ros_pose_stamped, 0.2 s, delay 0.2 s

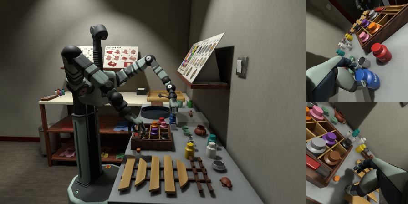R 538 -290 906, 0 -1 -100, 97 24 0, 45, tips 13 10 104, 20 68 105, 6 69 106, -8 34 55. L 568 159 882, 0 0 -100, -63 78 -1, 26, tips 12 -19 104, 20 -57 106, 5 -57 105, -8 -34 53. Base. Camera 967 -995 1282, -42 87 -25, 90 44 1
right_pose: {position: {x: 0.5381, y: -0.2899, z: 0.9063}, orientation: {x: 0.618, y: 0.786, z: -0.005, w: 0.002}}
right_gripper: {position: 0.0455}
right_thumb: {thumb_x: 0.0127, thumb_y: 0.0102, thumb_z: 0.1042}
right_index: {index_x: 0.0204, index_y: 0.0681, index_z: 0.1053}
right_middle: {middle_x: 0.0056, middle_y: 0.0685, middle_z: 0.1055}
right_ring: {ring_x: -0.0083, ring_y: 0.0339, ring_z: 0.0554}
left_pose: {position: {x: 0.5684, y: 0.1589, z: 0.8817}, orientation: {x: -0.333, y: 0.943, z: -0.003, w: 0.001}}
left_gripper: {position: 0.0256}
left_thumb: {thumb_x: 0.0124, thumb_y: -0.0190, thumb_z: 0.1044}
left_index: {index_x: 0.0199, index_y: -0.0571, index_z: 0.1058}
left_middle: {middle_x: 0.0054, middle_y: -0.0572, middle_z: 0.1049}
left_ring: {ring_x: -0.0084, ring_y: -0.0341, ring_z: 0.0532}
base: {forward: 0.0000, left: 0.0000, turn_left: 0.000}

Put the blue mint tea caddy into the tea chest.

right_pose: {position: {x: 0.5376, y: -0.2899, z: 0.9066}, orientation: {x: 0.618, y: 0.786, z: -0.004, w: 0.002}}
right_gripper: {position: 0.0460}
right_thumb: {thumb_x: 0.0128, thumb_y: 0.0103, thumb_z: 0.1042}
right_index: {index_x: 0.0204, index_y: 0.0677, index_z: 0.1053}
right_middle: {middle_x: 0.0056, middle_y: 0.0692, middle_z: 0.1054}
right_ring: {ring_x: -0.0083, ring_y: 0.0343, ring_z: 0.0557}
left_pose: {position: {x: 0.5609, y: 0.1437, z: 0.9533}, orientation: {x: -0.332, y: 0.943, z: -0.003, w: 0.001}}
left_gripper: {position: 0.0105}
left_thumb: {thumb_x: 0.0133, thumb_y: -0.0327, thumb_z: 0.1014}
left_index: {index_x: 0.0189, index_y: -0.0491, index_z: 0.1034}
left_middle: {middle_x: 0.0054, middle_y: -0.0512, middle_z: 0.1028}
left_ring: {ring_x: -0.0084, ring_y: -0.0341, ring_z: 0.0498}
base: {forward: -0.0001, left: -0.0001, turn_left: 0.000}
